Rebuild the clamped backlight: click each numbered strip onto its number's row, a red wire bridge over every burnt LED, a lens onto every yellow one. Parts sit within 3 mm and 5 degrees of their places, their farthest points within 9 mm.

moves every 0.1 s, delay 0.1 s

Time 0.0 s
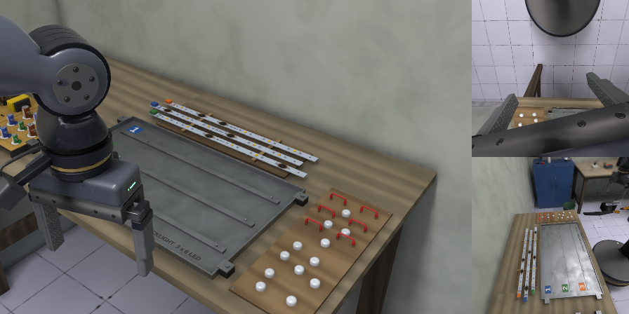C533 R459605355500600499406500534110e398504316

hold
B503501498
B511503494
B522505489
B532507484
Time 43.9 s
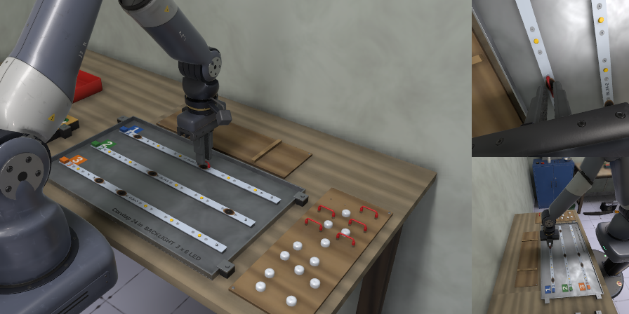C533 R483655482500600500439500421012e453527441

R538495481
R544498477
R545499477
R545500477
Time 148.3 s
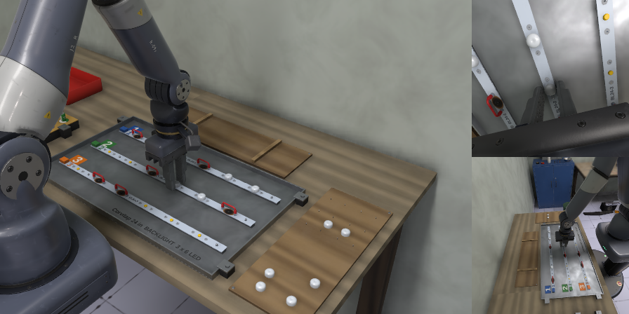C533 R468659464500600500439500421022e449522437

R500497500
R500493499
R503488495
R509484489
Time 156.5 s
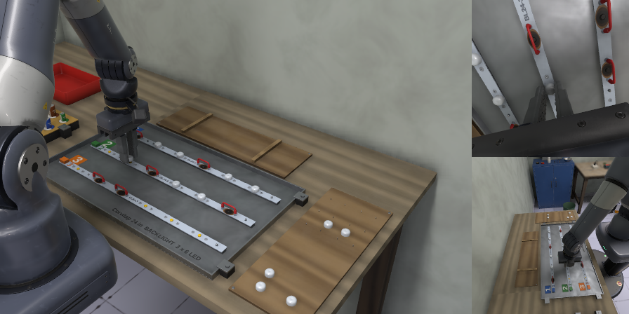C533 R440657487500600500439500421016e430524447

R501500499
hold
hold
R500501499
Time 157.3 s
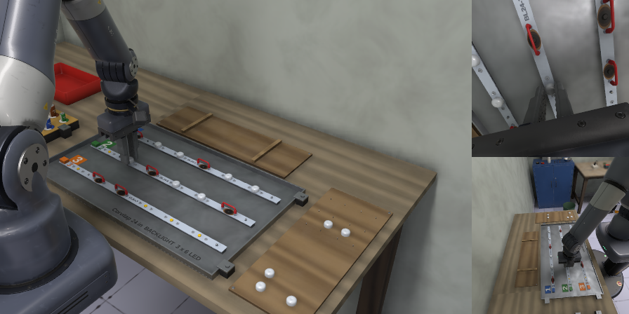C533 R440658487500600500439500421016e430525448

R501505499
R500505499
hold
R500502499
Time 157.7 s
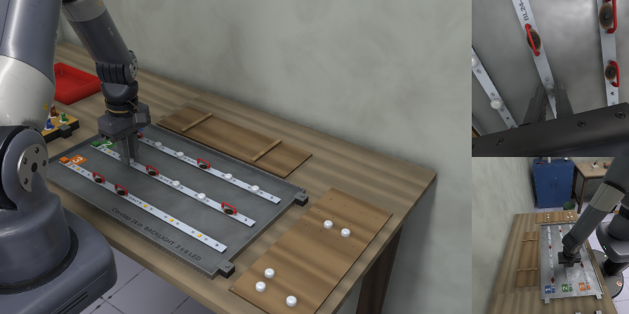C533 R440659487500600500439500421016e431525449

R500499499
hold
hold
R500499499500501500510
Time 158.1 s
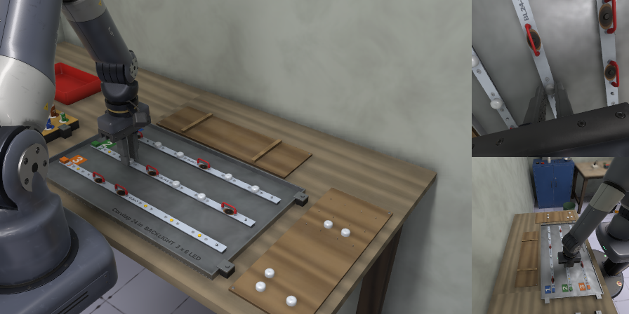C533 R440659487500600500439500421016e430525448

R500499499500500500508
hold
hold
R501498499
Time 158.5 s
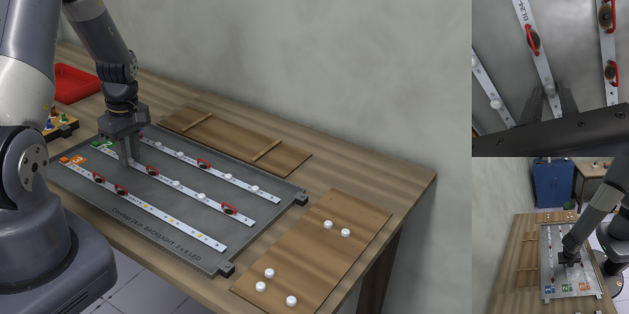C533 R440659487500600500439500421026e430525448

R501495499
R501490498
R506486492
R514484484
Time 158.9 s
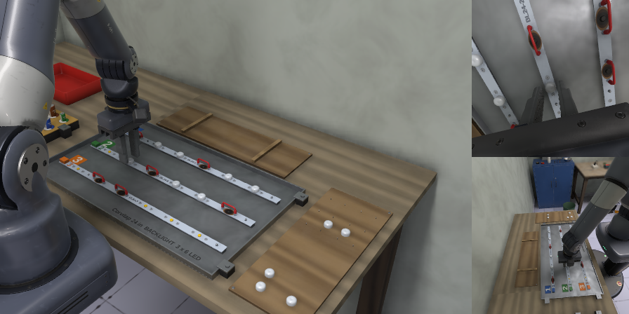C533 R440656486500600500439500421024e430524447

R523488473
R530494465
R533498461
R533500461
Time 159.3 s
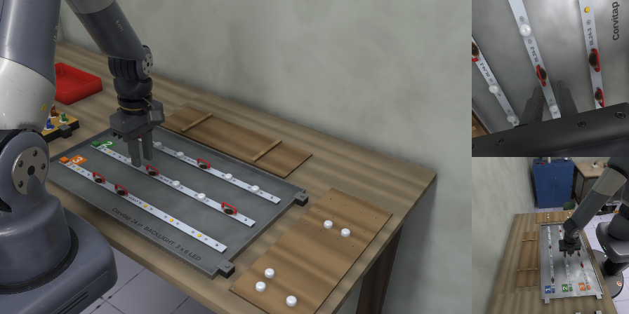C533 R449652476500600500439500421024e435519438

R533500461
R533500462
R534499461
R534499461
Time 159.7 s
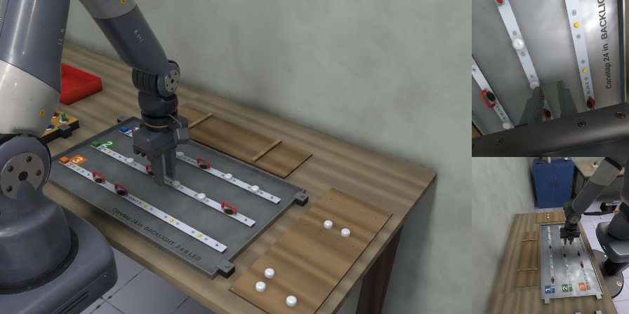C533 R465652457499600500439500421024e443516430

R533500461
R533500462
R534500462
R534500462
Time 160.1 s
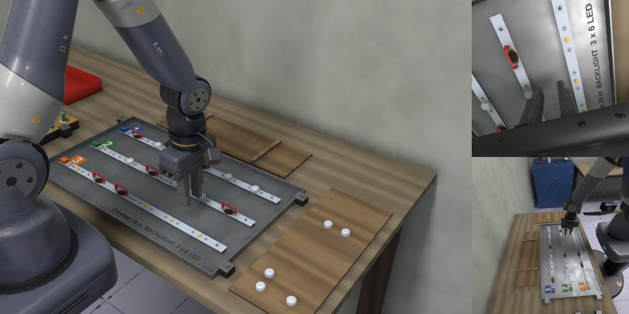C533 R480652440499600500439500421024e452516420

R534500462
R534500461
R533500461
R534499461
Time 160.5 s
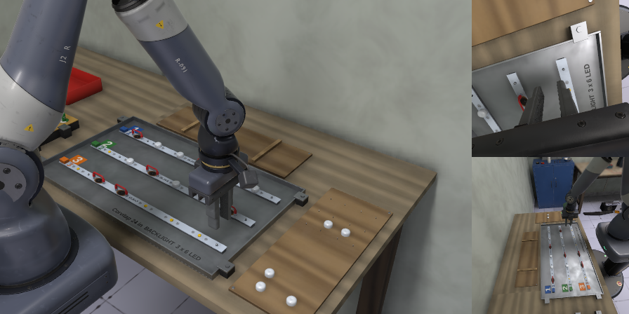C533 R492652426499600500439500421024e460516411

R534500462499500499500
R533501463
R529503467
R524506473
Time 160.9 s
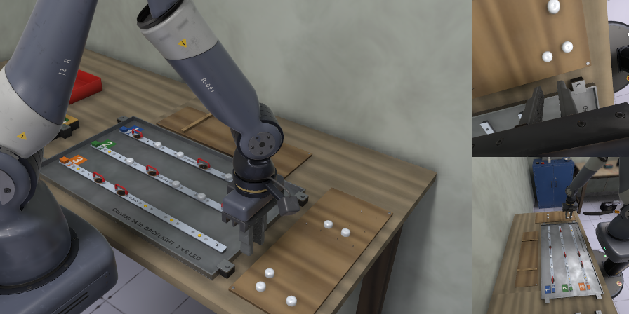C533 R507652409499600500439500421024e467519401

R515509482
R507510492
R503506497
R500502499
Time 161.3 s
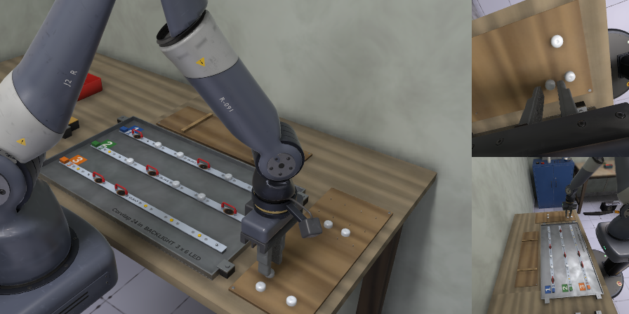C533 R514656401500600500439500421024e473523397

hold
hold
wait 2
R499500501
hold
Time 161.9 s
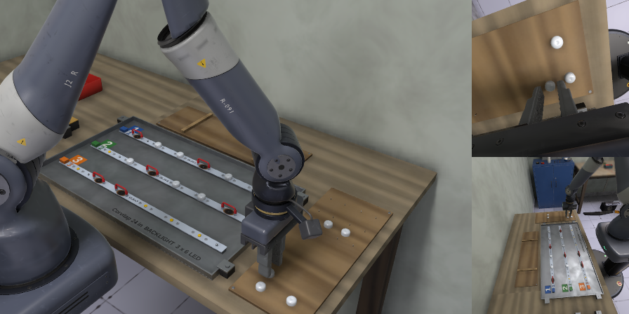C533 R514657400500600500439500421024e473523397

hold
hold
R499503500
R499506500
R500507500
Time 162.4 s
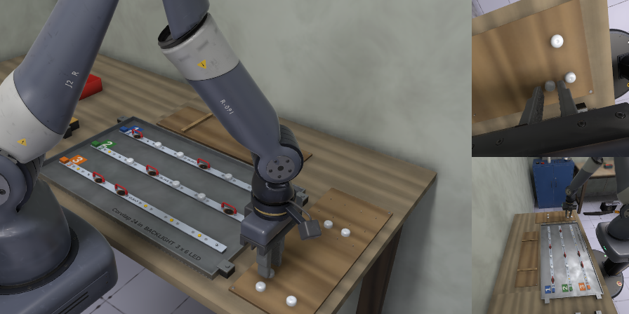C533 R514658401500600500439500421024e474523397

R500507500
R499505500
R499502500
hold
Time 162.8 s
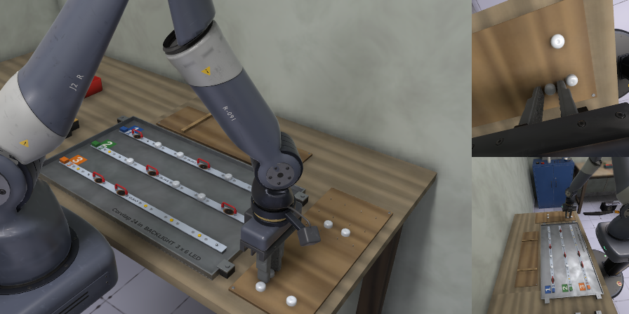C533 R514660401500600500439500421024e476525397

R500500500500500499476
hold
hold
hold
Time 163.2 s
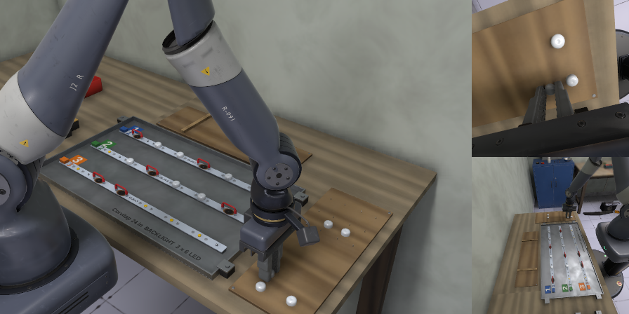C533 R514660401501600500439500421016e476525397

hold
R499495500
R498490500
R494483505
R489480512
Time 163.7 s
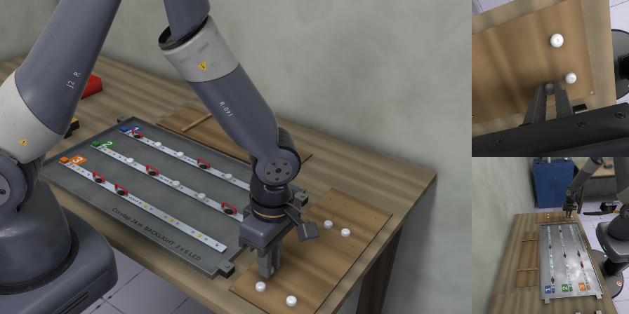C533 R514658401501600500439500421016e474524397

R478484524
R468492535
R463497540501500501500
R463499539
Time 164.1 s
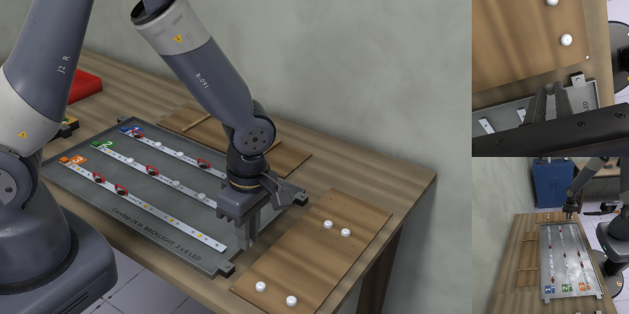C533 R503652413501600499439500421016e465518402

R463500539
R462500540
R462500540
R463500539
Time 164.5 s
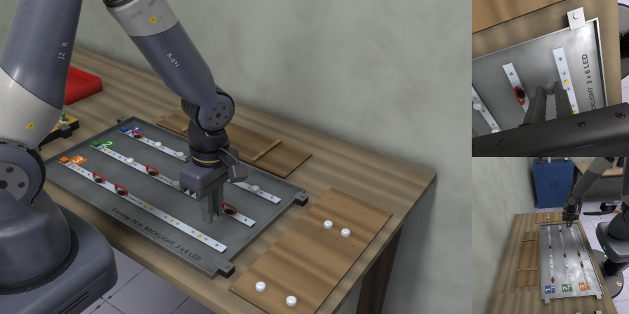C533 R487652431501600500439500421016e457516412

R463500540
R463500540
R464500540
R463500541
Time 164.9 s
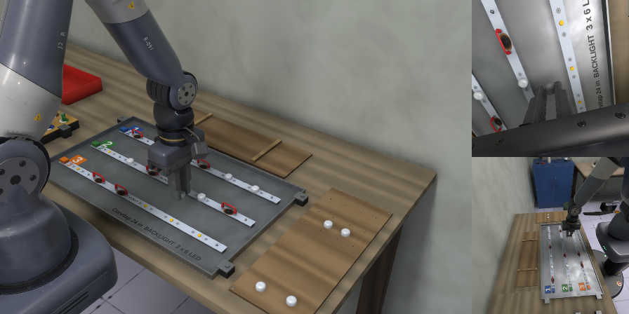C533 R473652446501600500439500421016e448515422

R463500540
R463499540
R463499541
R463500540
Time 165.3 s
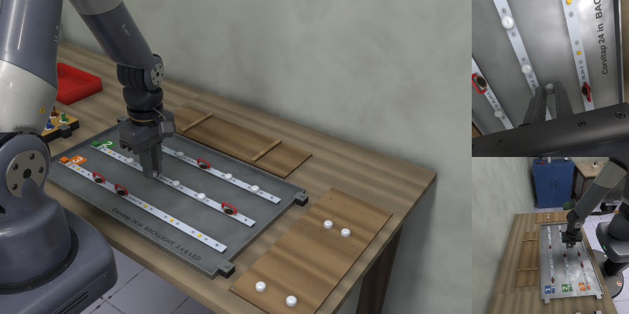C533 R455652466501600500439500421016e439516432

R463500541500500502500
R463500540
R463500541
R464501539
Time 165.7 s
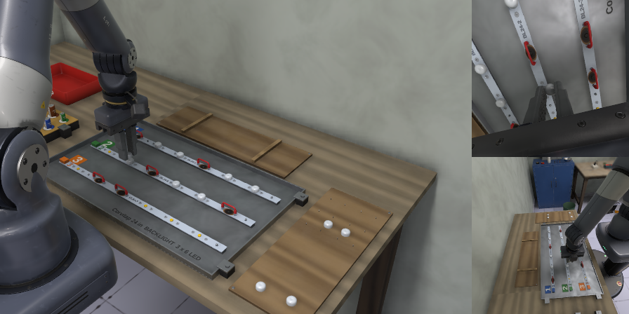C533 R439652484500600499439499421016e430519441

R470505533
R477509525
R486512515
R494511507
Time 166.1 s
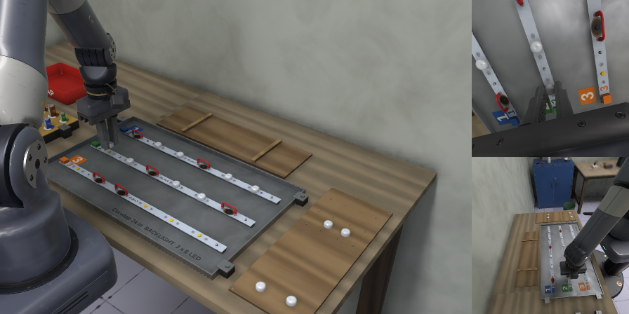C533 R427654496500600499439499421016e423525449

R498507502
hold
R501499499
hold
hold
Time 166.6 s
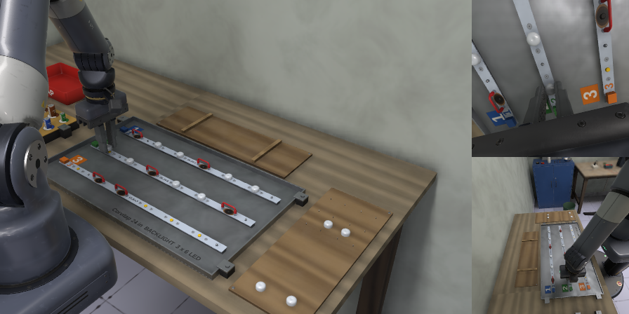C533 R426657498500600500439500421016e422527452

hold
R501499498
hold
R501499498
hold
R501499499
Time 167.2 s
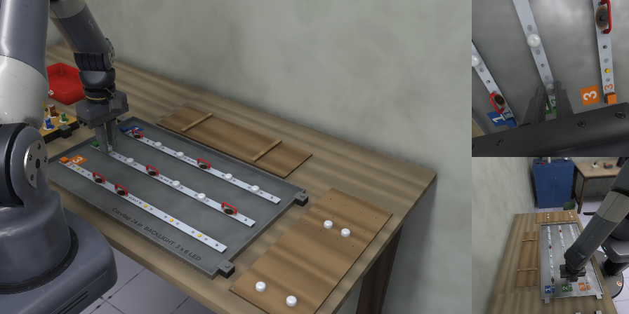C533 R426657498500600500439500421016e422527452

hold
R500500499
R500502500
R500504500
R500504499
R500504499
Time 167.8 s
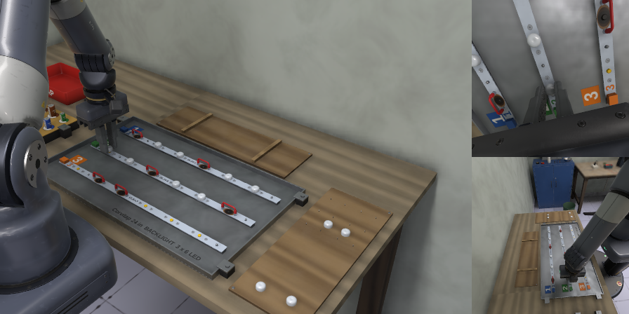C533 R426658498500600500439500421016e422528453

R501505499
R501505499
R501506499
R500503499
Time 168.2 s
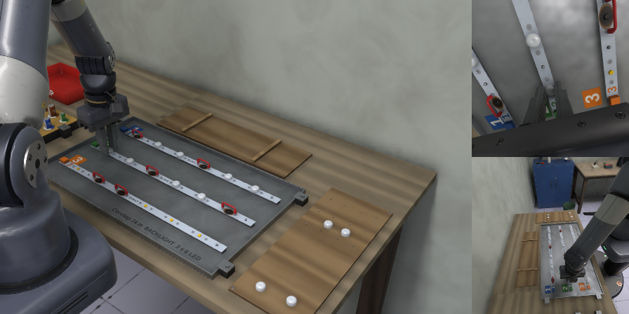C533 R426659498500600500439500421016e422528453

R500500499
R500498499
hold
hold
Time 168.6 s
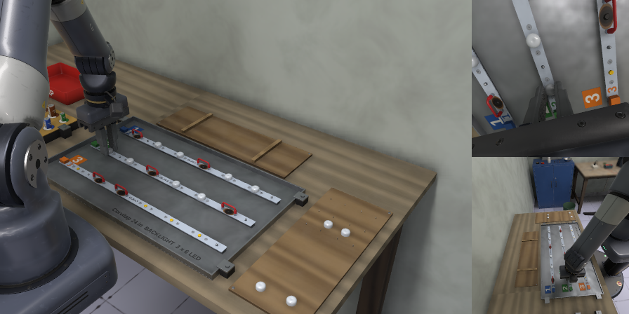C533 R426659498500600500439500421016e422528453

R500498499500500500510
R500498499500500500508
hold
hold
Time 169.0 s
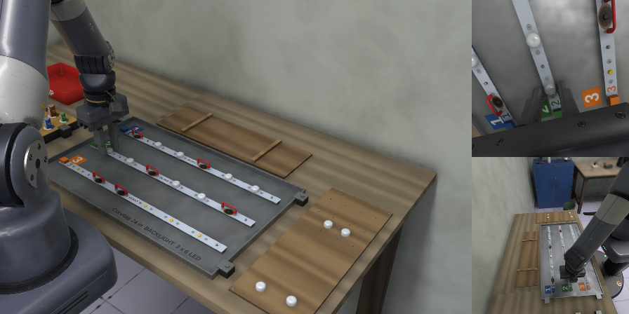C533 R426659498500600500439500421026e422528453

R501497499
R501493499
R504488495
R510484488
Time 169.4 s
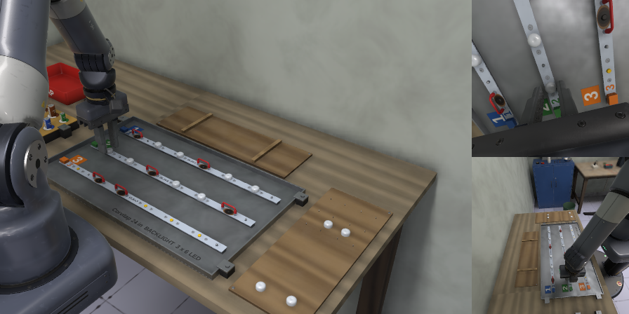C533 R426657498500600500439500421024e422527452

R519485477
R528491466
R535496459
R537499457
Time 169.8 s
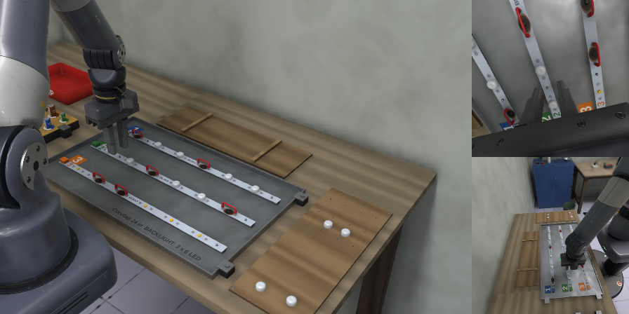C533 R436652487500600500439500421024e426521445

R537500456
R536500457
R537499457
R536499458
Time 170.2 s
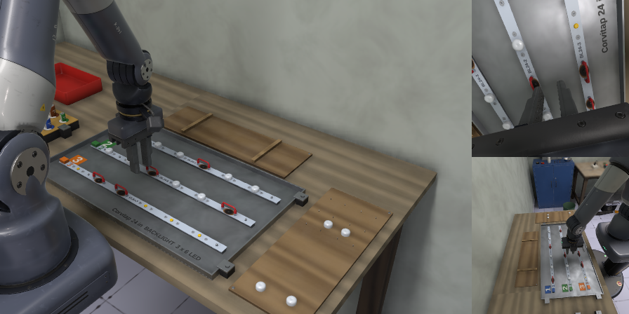C533 R452652468499600500439499421024e435517435

R536500457500500499500
R537500457
R537500458
R537500458
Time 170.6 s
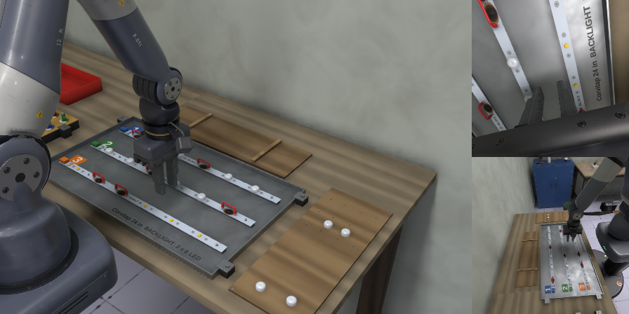C533 R467652449499600500439500421024e445515426

R537500458
R537499457
R537500458
R538500457499500499500
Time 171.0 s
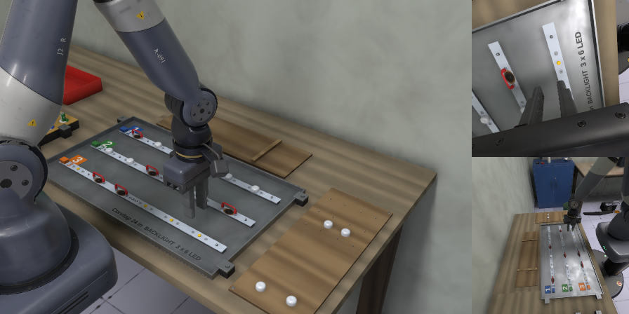C533 R481652433499600501439500421024e454515415

R537500458
R537499457
R538500457
R538500458
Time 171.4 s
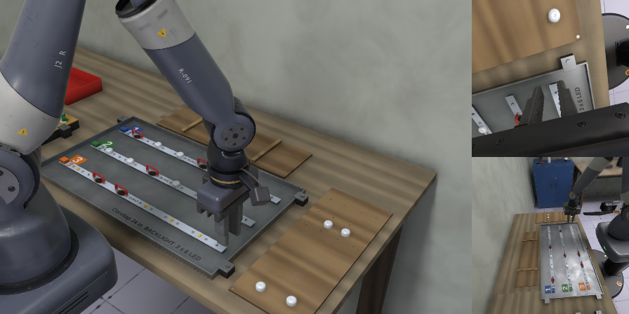C533 R499652412499600501439500421024e462516404

R537500459
R537500458499500499500
R534501461
R528504468
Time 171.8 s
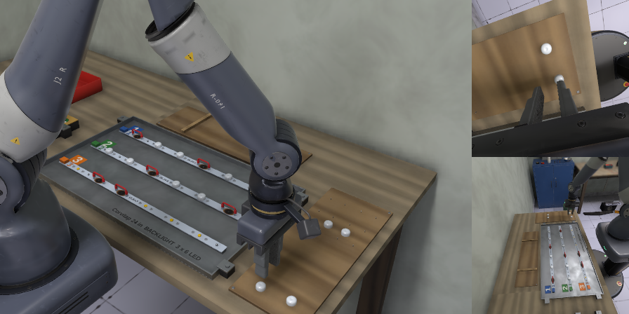C533 R512652396500600500439500421024e470520394

R520508478
R511511487
R504508495
R501503499
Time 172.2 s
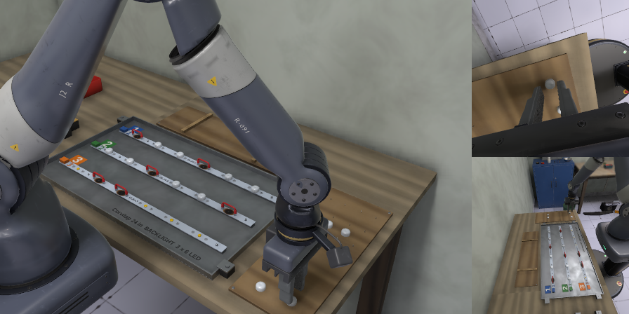C533 R521655385500600500439500421024e476525388

R500500500
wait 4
R499500501
hold
R499500501
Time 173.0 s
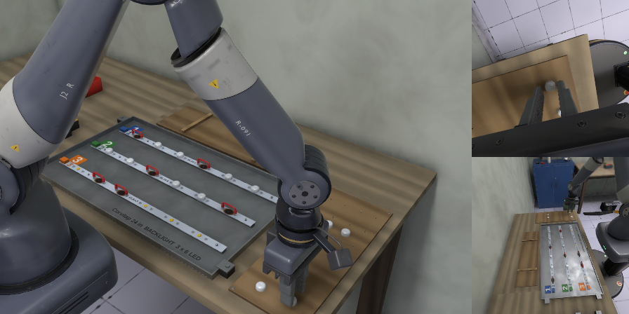C533 R522656385500600500439500421024e477526388

hold
hold
R499503500
R499506500
R499507500
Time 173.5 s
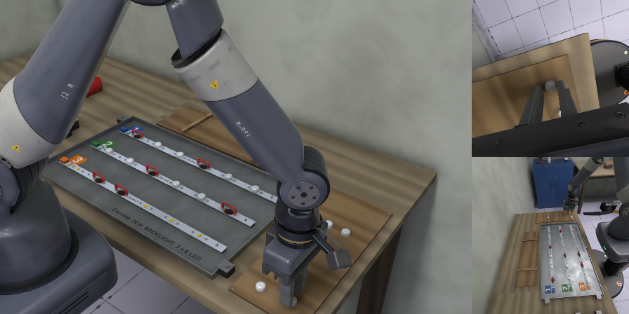C533 R522658385500600500439500421024e477526388

R500506500
R500505500
hold
hold
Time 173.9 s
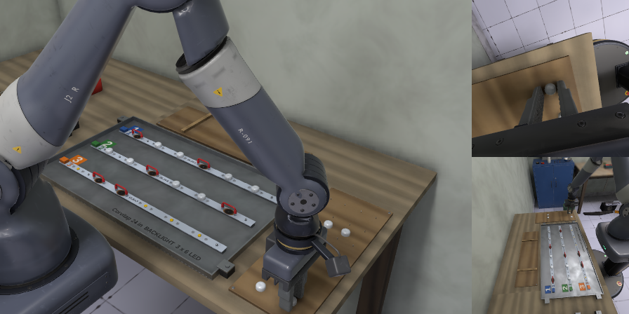C533 R522660385500600500439500421024e479528388

R499500500500500500476
hold
hold
hold
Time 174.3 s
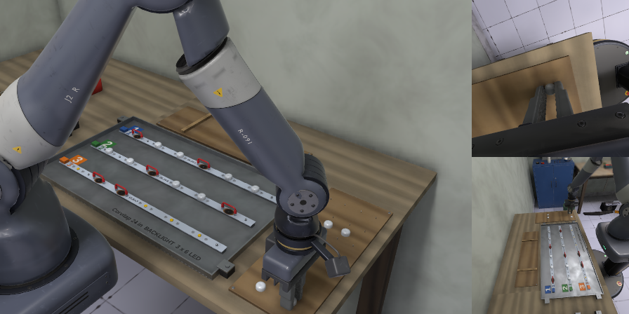C533 R522660385500600500439500421016e479528388

R500499500
R500495500
R498490501
R494484505
R488480511
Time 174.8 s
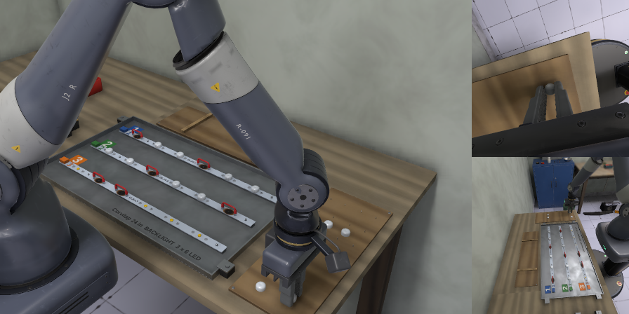C533 R521657386500600500439500421015e478526388

R478484521
R469491530
R464496535501500500500
R464499535
